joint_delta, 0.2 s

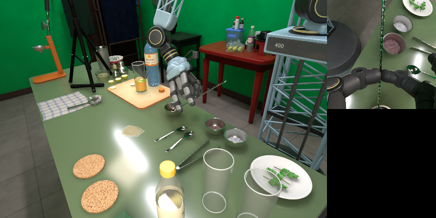R joints 46 46 14 112 22 55 -76, 522 -163 101, -13 64 -76, 92 36 15, 0, tips 0 -12 159, 30 95 176, 0 7 160, -30 95 176. Torso joints 578. Camera 1013 353 475, -47 -72 -51, -82 57 -7

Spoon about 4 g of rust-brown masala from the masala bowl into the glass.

R486478497541498409493500t500510495m500477480r500501499
